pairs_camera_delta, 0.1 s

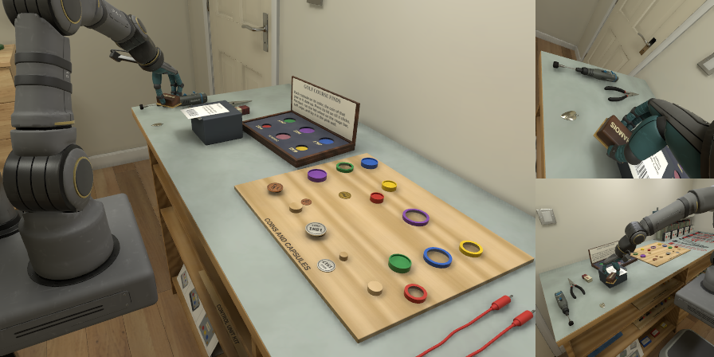R -269 -220 1089, 1 86 51, 53 -44 73, 29, tips 12 17 105, 17 58 105, 4 59 105. Base. Camera 456, 0 -87 -50

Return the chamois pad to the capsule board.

position x=+31 y=+19 z=-63 rotation rx=-0.5 ry=+0.1 rz=+0.1 grip=-15 thumb thumb_x=+1 thumb_y=+17 thumb_z=-3 index index_x=+0 index_y=-10 index_z=-3 middle middle_x=-1 middle_y=-6 middle_z=-2 | base forward=+0 left=+0 turn_left=+0.0
